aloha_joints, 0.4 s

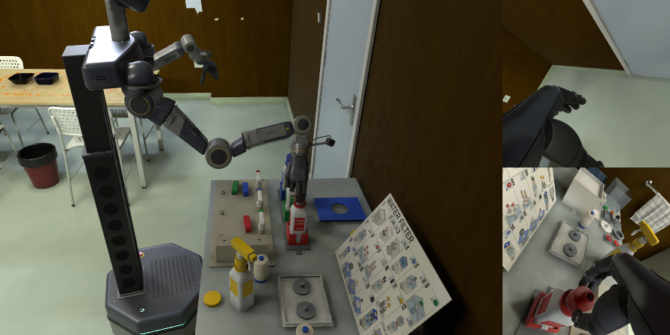R joints 19 55 -16 48 -25 -109 96, 556 -435 203, 0 0 -100, -41 -91 1, 33, tips 14 23 125, 23 71 126, 7 71 125, -9 41 60, -21 40 55. L joints 94 65 -69 107 46 -86 37, 412 500 313, 0 0 -100, -79 -62 0, 96, tips 15 12 123, 21 -106 124, 4 -106 125, -13 -107 122, -28 -104 102. Torso joints 667. Base. Camera 104 -1419 986, 23 82 -53, 96 -27 0
[1.635, 1.140, -1.211, 1.862, 0.806, -1.506, 0.653, 1.00, 0.015, 0.012, 0.123, 0.021, -0.106, 0.124, 0.004, -0.106, 0.125, -0.013, -0.107, 0.122, -0.028, -0.104, 0.102, 0.339, 0.957, -0.279, 0.843, -0.429, -1.911, 1.682, 0.35, 0.014, 0.023, 0.125, 0.023, 0.071, 0.126, 0.007, 0.071, 0.125, -0.009, 0.041, 0.060, -0.021, 0.040, 0.055, 0.667, 0.000, 0.000, 0.000]

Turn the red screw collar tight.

[1.636, 1.139, -1.212, 1.863, 0.805, -1.506, 0.653, 1.00, 0.015, 0.012, 0.123, 0.021, -0.106, 0.124, 0.004, -0.106, 0.125, -0.013, -0.107, 0.122, -0.028, -0.104, 0.102, 0.510, 0.748, -0.413, 1.249, -0.321, -1.692, 1.123, 0.45, 0.014, 0.018, 0.125, 0.023, 0.075, 0.125, 0.007, 0.075, 0.125, -0.010, 0.041, 0.060, -0.021, 0.040, 0.055, 0.667, 0.000, 0.000, 0.000]
